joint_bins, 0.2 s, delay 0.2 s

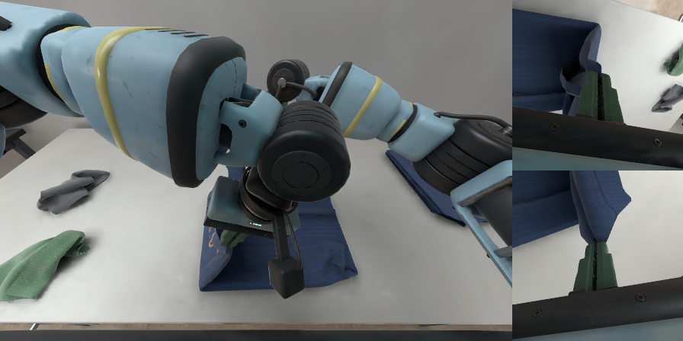R joints 115 17 -78 80 -82 78 -117, 553 28 1008, 0 43 -90, 0 90 43, 2. L joints 141 6 -97 115 117 -100 105, 317 45 1027, 0 41 -91, 0 91 41, 4. Torso joints 409. Base. Head 0 46. Camera 193 1 1316, 70 0 -72, 0 -100 0

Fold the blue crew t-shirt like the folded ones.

128 128 128 129 128 128 128 0 128 128 128 128 128 128 128 0 128 127 105 128 128 128
